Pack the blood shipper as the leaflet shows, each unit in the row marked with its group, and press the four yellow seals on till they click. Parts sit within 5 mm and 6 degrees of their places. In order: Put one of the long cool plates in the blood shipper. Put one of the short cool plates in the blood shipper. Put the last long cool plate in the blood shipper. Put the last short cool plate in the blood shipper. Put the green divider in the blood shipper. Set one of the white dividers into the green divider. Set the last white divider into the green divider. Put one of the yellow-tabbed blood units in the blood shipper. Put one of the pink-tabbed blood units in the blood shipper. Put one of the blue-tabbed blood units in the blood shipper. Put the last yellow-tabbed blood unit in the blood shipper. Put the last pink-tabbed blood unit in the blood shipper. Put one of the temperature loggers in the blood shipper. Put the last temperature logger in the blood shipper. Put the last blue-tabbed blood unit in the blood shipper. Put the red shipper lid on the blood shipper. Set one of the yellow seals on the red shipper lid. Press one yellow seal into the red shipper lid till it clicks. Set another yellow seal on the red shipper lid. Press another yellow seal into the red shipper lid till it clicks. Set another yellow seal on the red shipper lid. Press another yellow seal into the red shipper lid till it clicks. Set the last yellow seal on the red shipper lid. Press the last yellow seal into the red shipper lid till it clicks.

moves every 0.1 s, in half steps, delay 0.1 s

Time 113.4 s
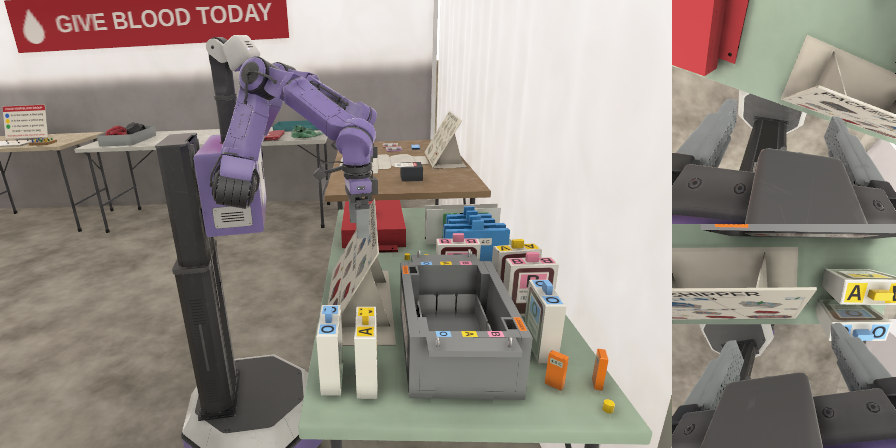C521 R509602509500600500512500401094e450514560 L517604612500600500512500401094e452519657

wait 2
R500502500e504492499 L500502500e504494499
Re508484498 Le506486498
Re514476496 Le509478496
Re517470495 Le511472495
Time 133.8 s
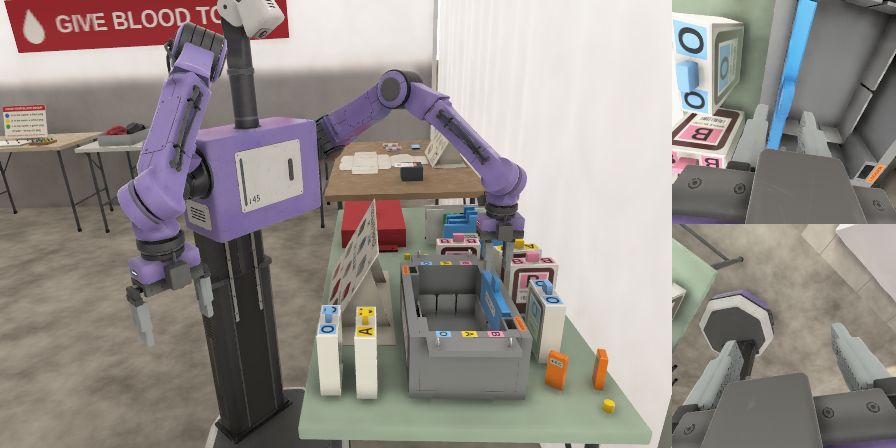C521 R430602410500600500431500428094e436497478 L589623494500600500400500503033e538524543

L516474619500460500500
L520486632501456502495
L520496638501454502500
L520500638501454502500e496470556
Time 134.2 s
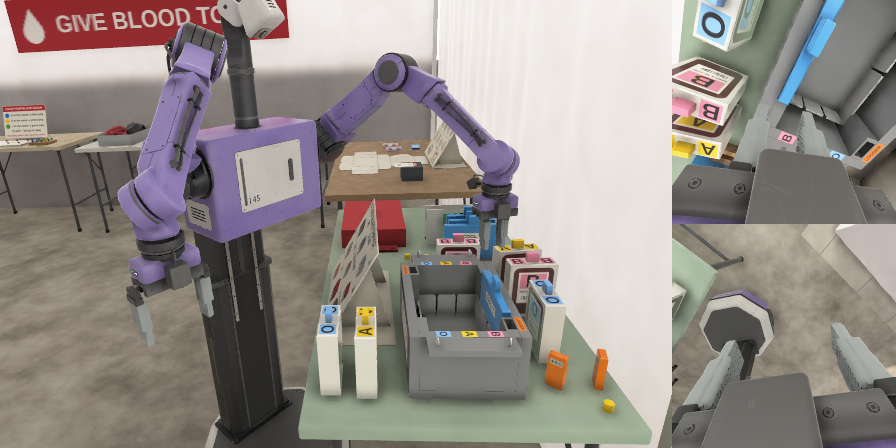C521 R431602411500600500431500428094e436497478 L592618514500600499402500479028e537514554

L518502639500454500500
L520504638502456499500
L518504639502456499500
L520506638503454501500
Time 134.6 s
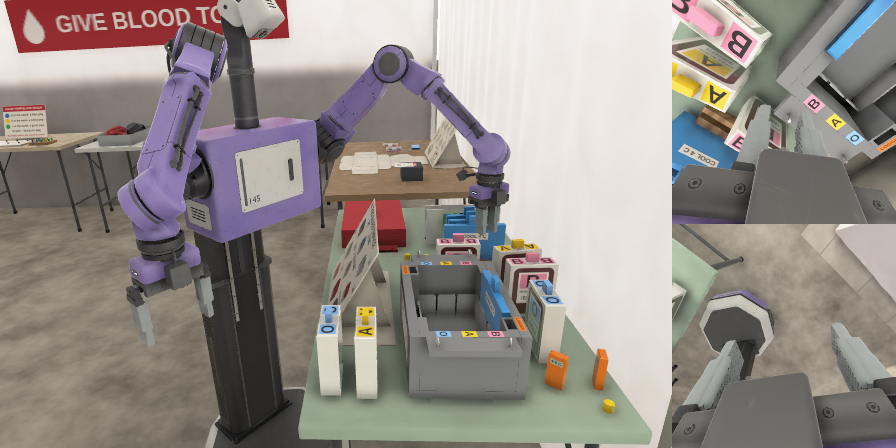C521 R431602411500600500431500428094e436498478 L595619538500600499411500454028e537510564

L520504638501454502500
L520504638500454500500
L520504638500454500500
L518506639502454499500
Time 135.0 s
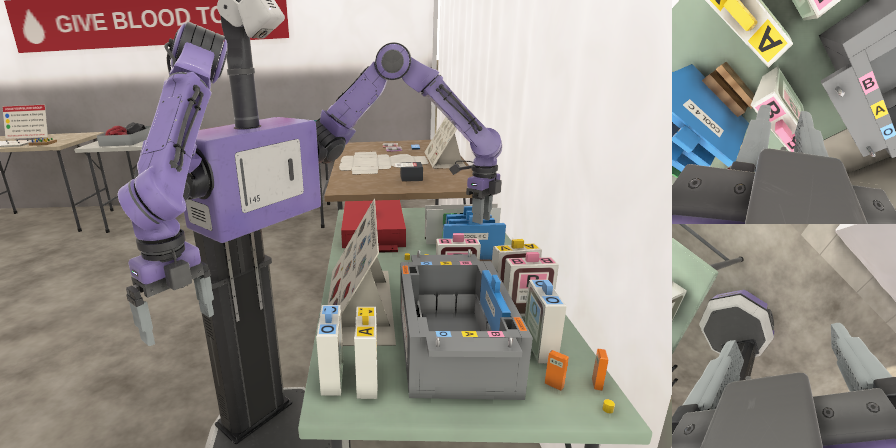C521 R431602411500600500431500428094e436498478 L599619562500600499427499431028e538508574

L518506639502454499500
L518506639502456499500
L520504638500456500500
L520504638500454500500
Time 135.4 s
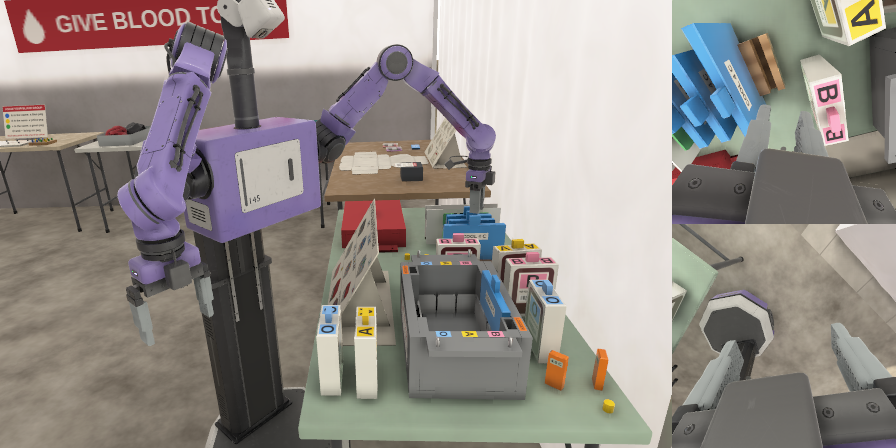C521 R431602411500600500431500428094e436498478 L602620586500600499449500414028e539509583

L520506638502454499500
L518508637503454501500
L518512633503456501500
L517516622500460500500
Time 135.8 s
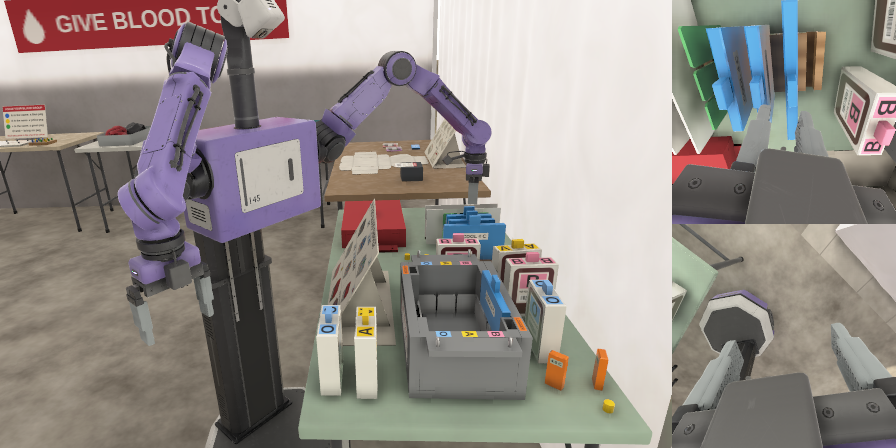C521 R431602411500600500431500428094e436498478 L606621610500600500474500403028e542513593

L513526596500468500500
L509530568502478499500
L506524538502486499500
L503512516
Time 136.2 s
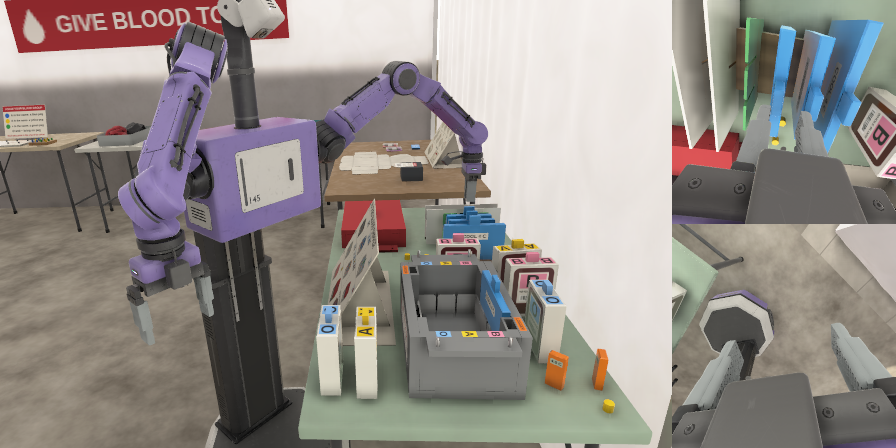C521 R431602411500600500431500428094e436498478 L608626626500600499492499400028e545521600

hold
hold
hold
L499524498500502500500
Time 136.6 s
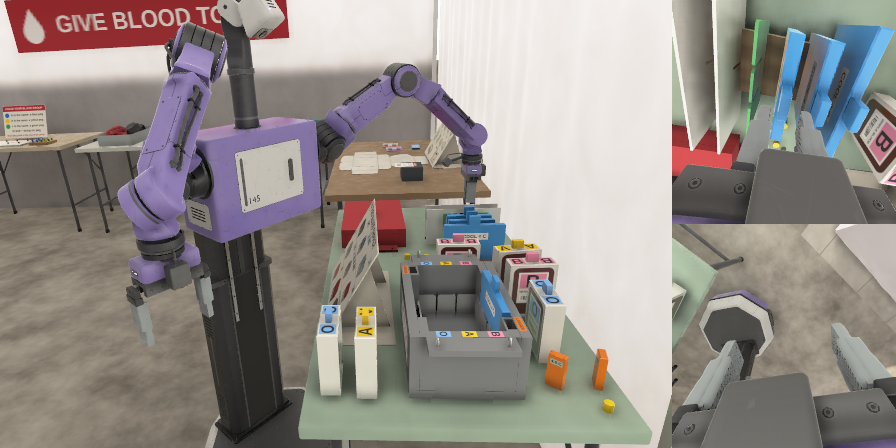C521 R431602411500600500431500428094e436498478 L609627627500600500494500400028e546522601

L501548497
L501560497
L502554499
L502534499
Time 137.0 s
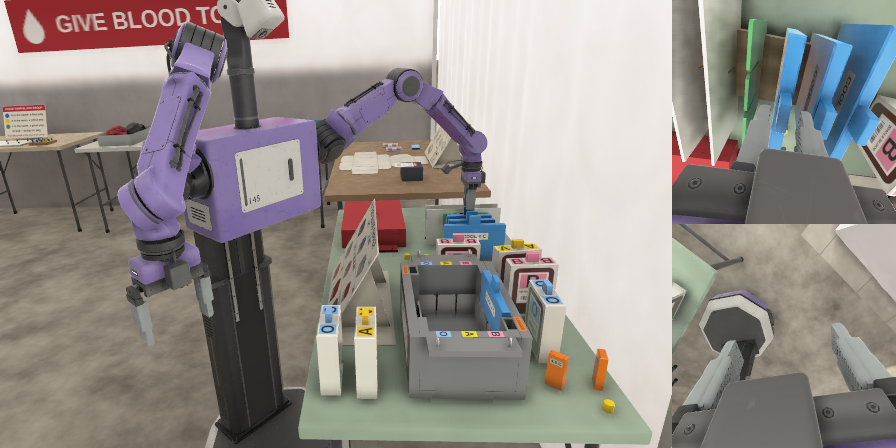C521 R431602411500600500431500428094e436498478 L609634627500600500493500400028e548526602

L500518500
hold
hold
hold
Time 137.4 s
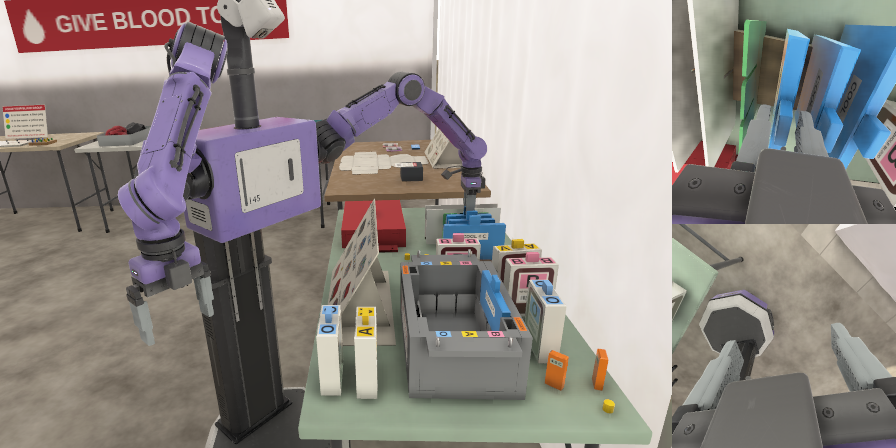C521 R431602411500600500431500428094e436498478 L609638627500600500493500400028e549528602

L500500500500500500471
hold
hold
hold
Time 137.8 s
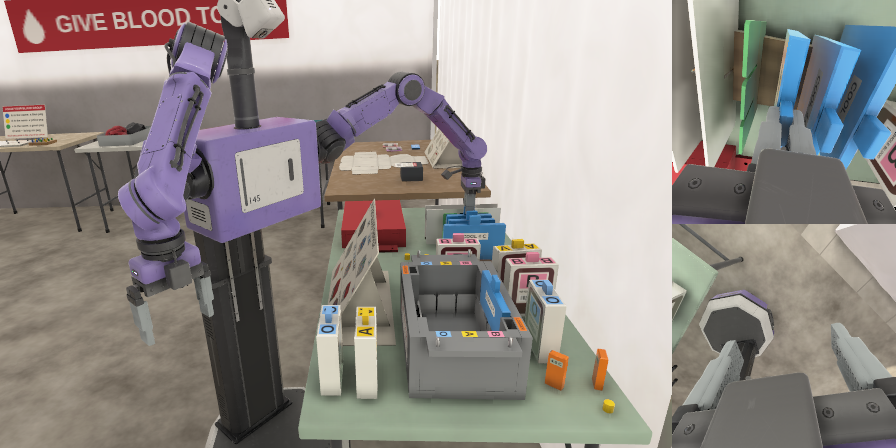C521 R431602411500600500431500428094e436498478 L609638627500600500493500400011e549528602

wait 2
L500488500
L500472500
L500444500
L497418499
L497390499
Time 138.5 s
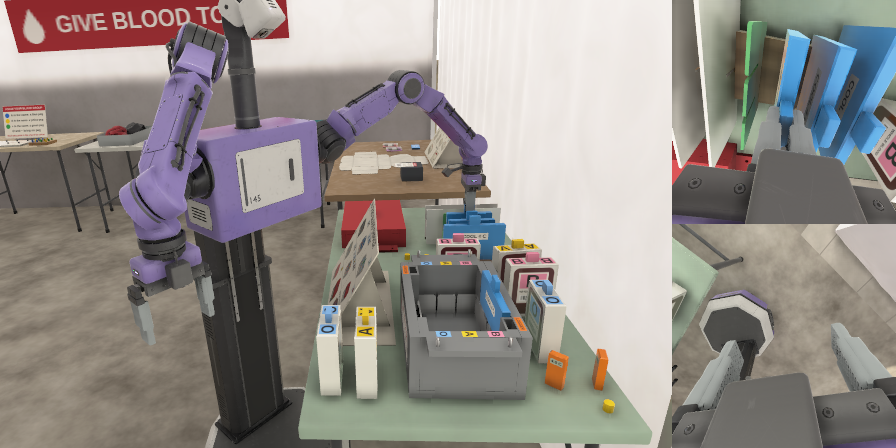C521 R431602411500600500431500428094e436498478 L609633627500600500493500400011e547524601

L497372499
L500362500
L500362500e461444470
L500370500e470454463
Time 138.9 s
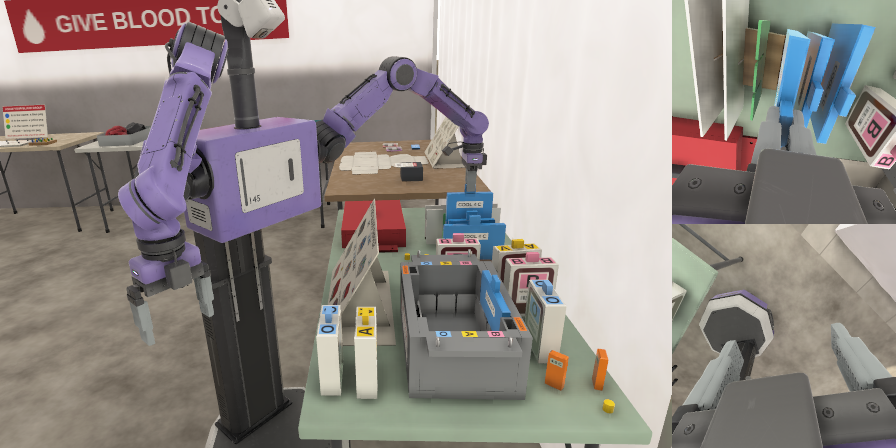C521 R431602411500600500431500428094e436498478 L609614627500600500493500400011e542516600

L497386497e474460464
L492406482e476464455
L486424461e473464448
L472442431
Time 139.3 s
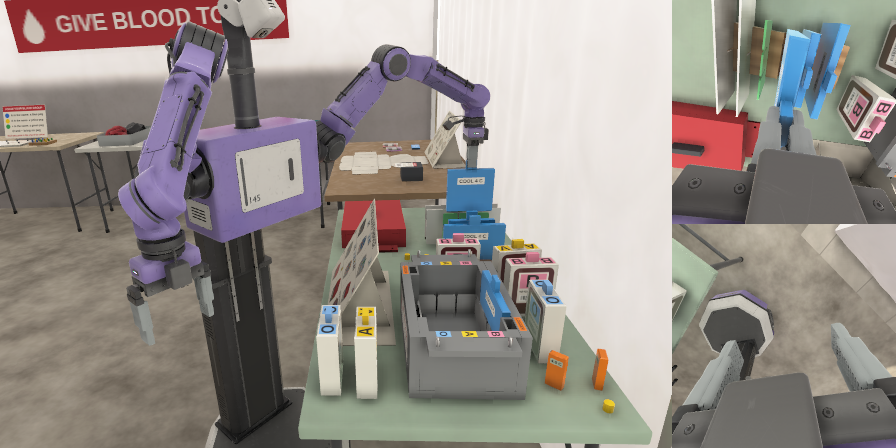C521 R431602411500600500431500428094e436497478 L608593625500600500493500400011e536507591

L462456407
L452470387
L447480378
L445490372
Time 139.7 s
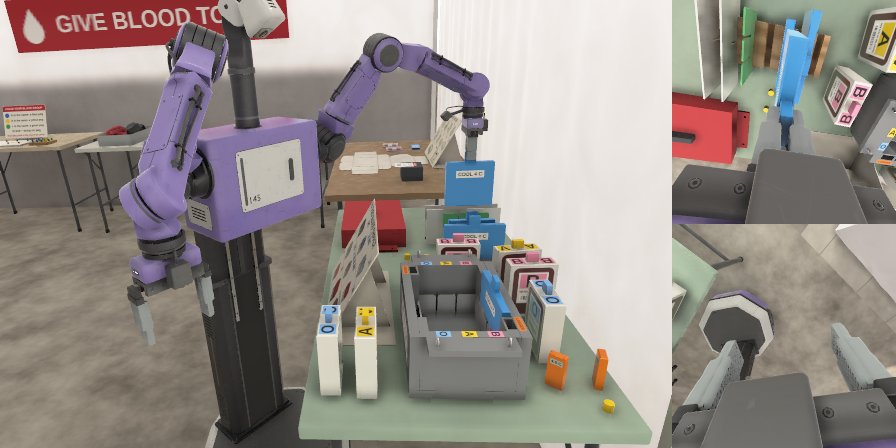C521 R431602411500600500431500428094e436497478 L603586612500600500493500400011e530501583

L445496371
L447498370
L447498370
L445498371e441490431
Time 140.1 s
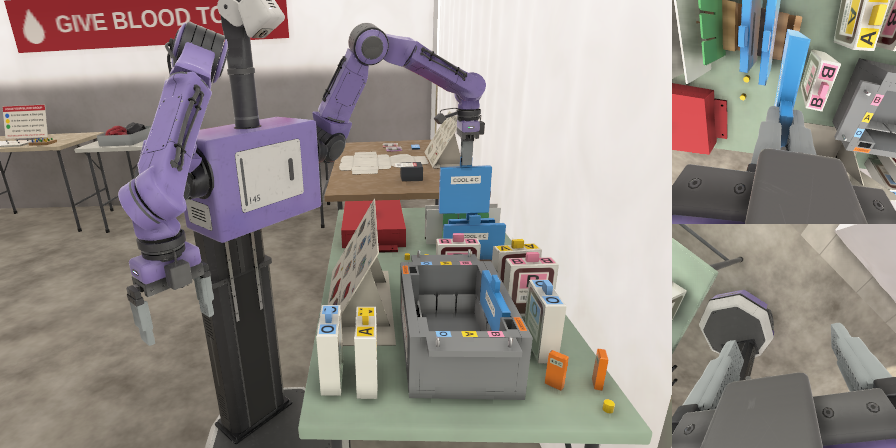C521 R431602411500600500431500428094e436497478 L593585588500600500493500400011e517495568

L445500371500502500500
L445500371
L447500372
L447500372
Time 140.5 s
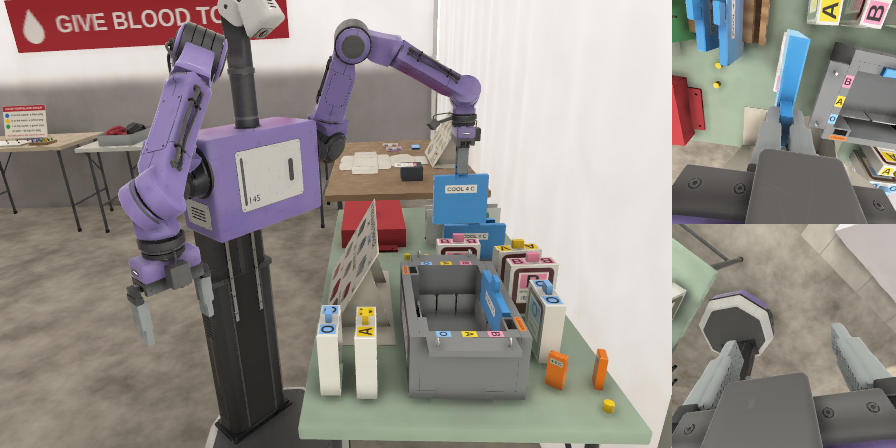C521 R431602411500600500431500428094e436497478 L584586568501600500493500400011e509495559

L447502372
L447508372
L448514376e464506473
L454524393e483502493
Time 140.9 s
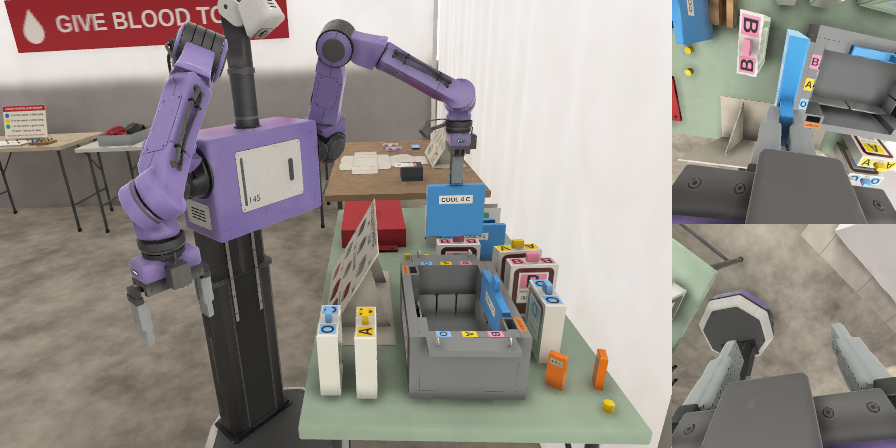C521 R431602411500600500431500428094e436497478 L575586547501600500493500400011e499495551

L462532411e503498510
L475544441e521498512
L485550467e529502506
L493540485
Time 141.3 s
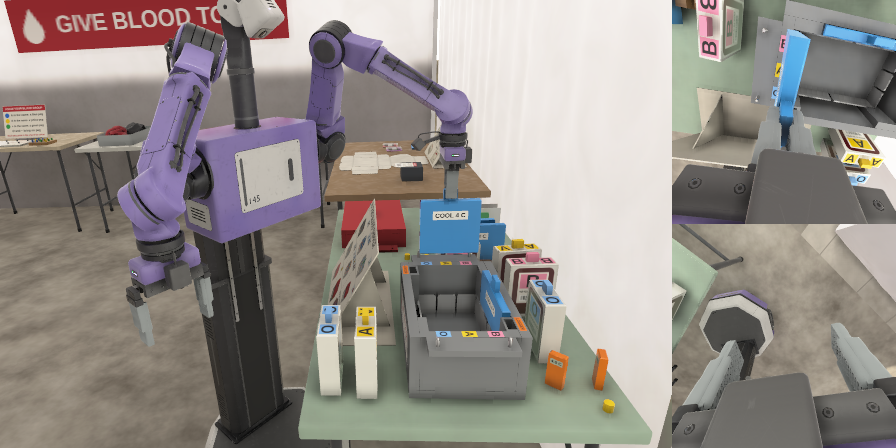C521 R431602410500600500431500428094e436498478 L569592530501600501493501400011e498496550

hold
hold
hold
hold
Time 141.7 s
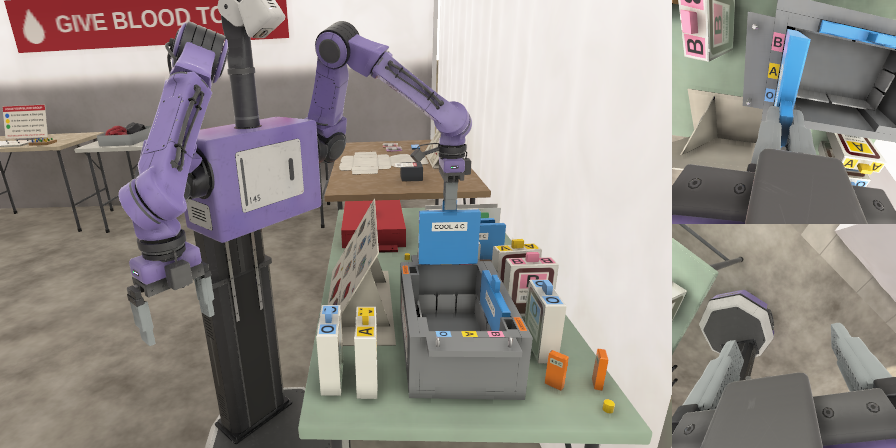C521 R431602410500600500431500428094e436497478 L568597529500600500493500400011e501496550

hold
hold
L501506502
L501516502501500502500
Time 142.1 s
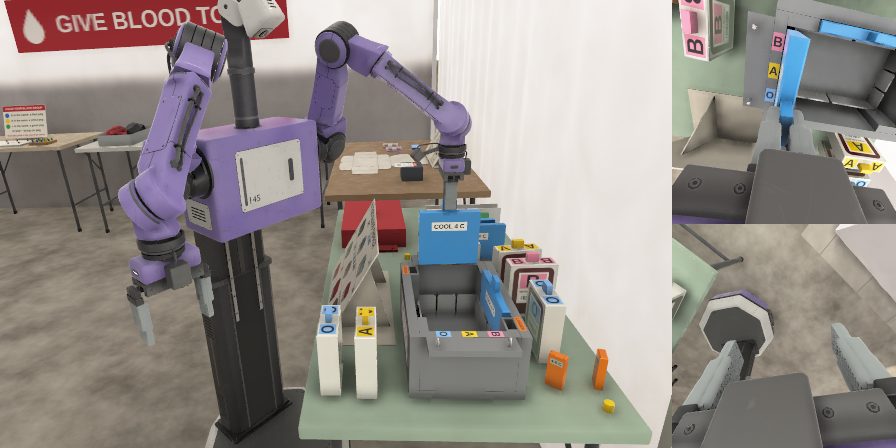C521 R431602411500600500431500428094e436497478 L568597529500600500493500400011e501496550

L499526503
L501534502
L500548500
L498562501
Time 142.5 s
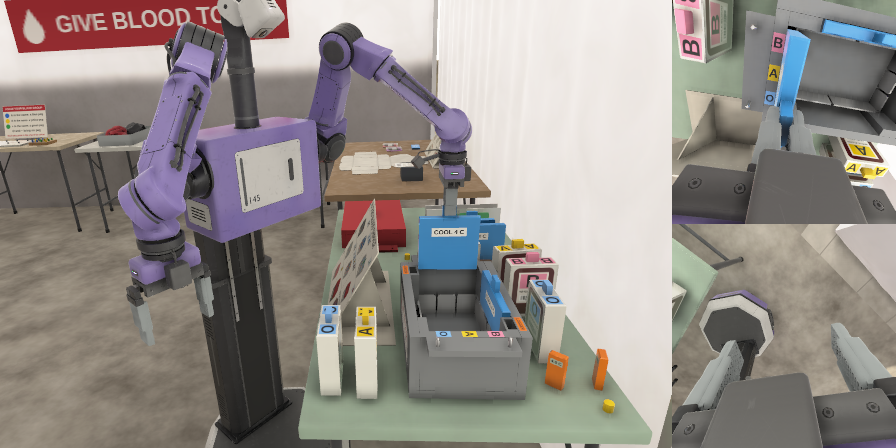C521 R431602411500600500431500428094e436497478 L568603529500600500493500400011e503497549

L498572501
L498574501
L498564501
L498552501
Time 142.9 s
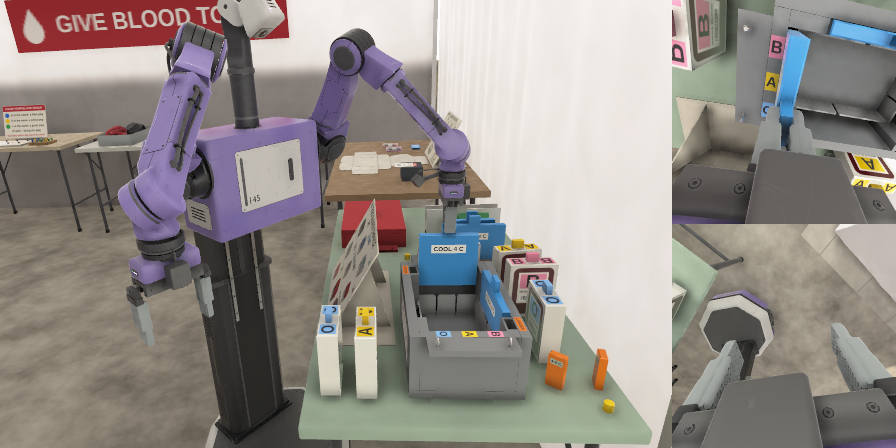C521 R431602411500600500431500428094e436497478 L568615529500600500492500400011e510501546

L498546501
L498550501
L498558501
L500564500
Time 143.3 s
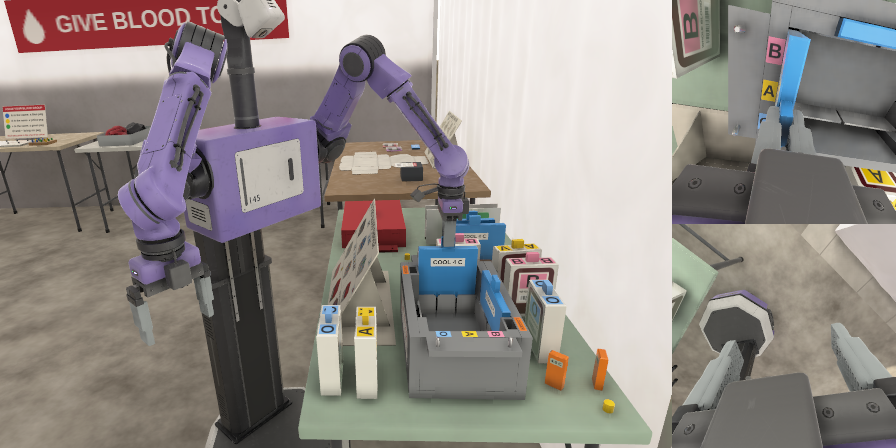C521 R431602411500600500431500428094e436497478 L568626529500600500493500400011e517506543

L500556500
L500542500
L498522501
hold
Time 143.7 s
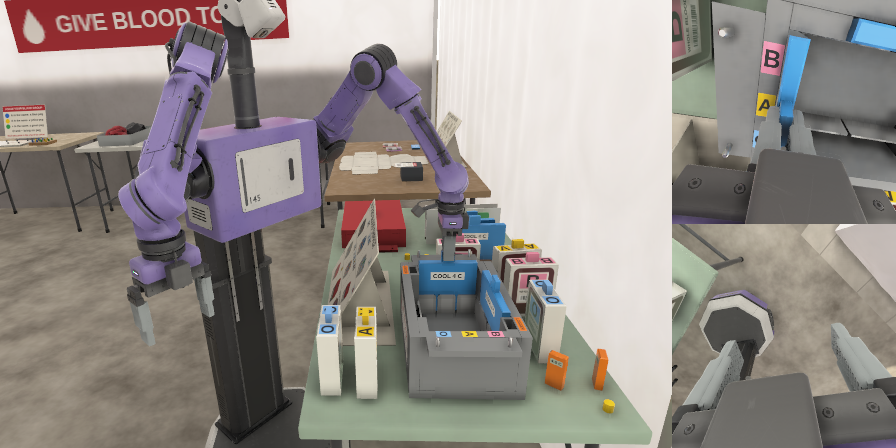C521 R431602410500600500431500428094e436497478 L568634529499600500493500400011e522510541

hold
hold
hold
L500500500498500501522
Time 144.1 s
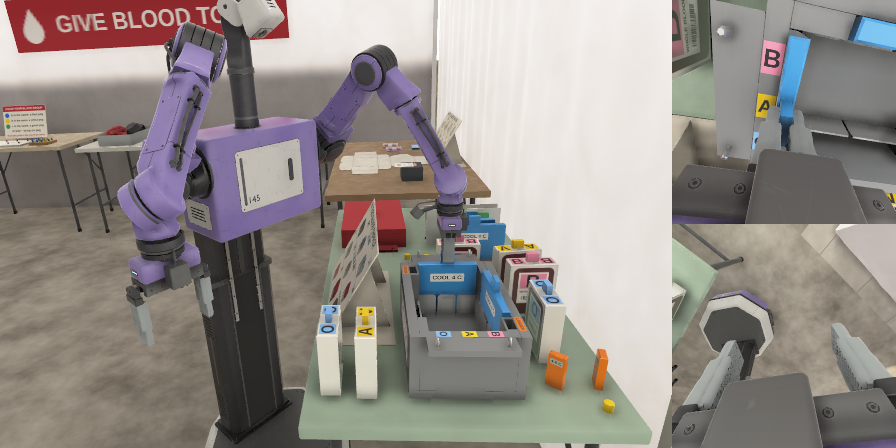C521 R431602411500600500431500428094e436497478 L568635529500600500493500400011e522510541

hold
hold
hold
L500496500
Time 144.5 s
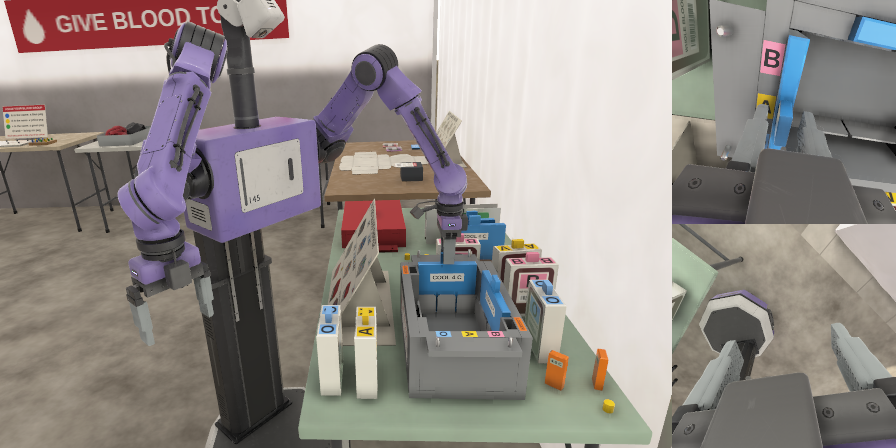C521 R431602411500600500431500428094e436497478 L568635529500600499493499400033e523510542

L500474500e480490498
L501450502e466476504
L505432511
L510432524
